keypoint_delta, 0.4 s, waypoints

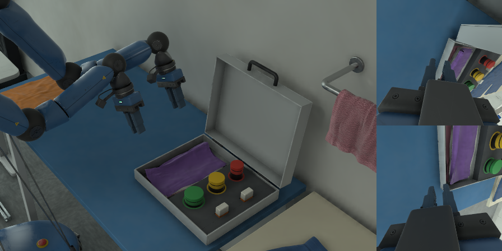R -159 1062 1358, 31 91 -29, 67 -42 -62, 18. L -29 1061 1497, 31 91 -29, 67 -42 -61, 18. Base. Camera 1198, 0 61 79, 100 0 0

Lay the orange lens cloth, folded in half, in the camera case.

R499500501500499500500499500 L499500501500499500500499500 B470523610
